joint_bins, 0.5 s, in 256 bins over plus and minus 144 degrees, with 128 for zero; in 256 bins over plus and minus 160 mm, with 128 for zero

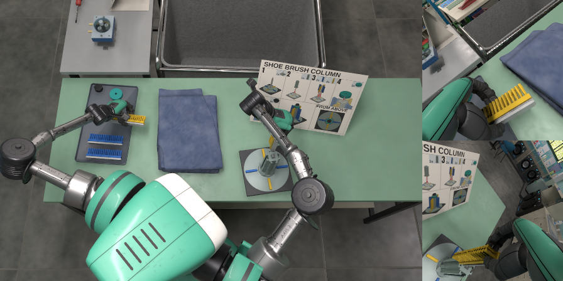R joints 120 14 -112 82 87 -104 107, 517 -94 337, -16 -13 -98, 62 -78 1, 10, tips 15 33 123, 23 58 125, 6 58 125, -10 43 56, -22 42 51. L joints 49 107 -81 115 71 -24 45, 354 474 115, -2 -20 -98, -95 -31 9, 38, tips 15 -20 124, 24 -73 125, 6 -73 125, -10 -43 56, -22 -42 51. Torso joints 331. Base. Camera -36 -137 1531, 32 17 -93, 50 -86 1

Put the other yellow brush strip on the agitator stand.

128 128 128 128 128 128 128 0 127 126 128 128 130 129 128 129 128 128 128 128 128 128 128 132 121 133 132 140 122 123 59 128 128 128 128 128 128 128 128 128 128 128 128 128 128 128 127 128 128 128
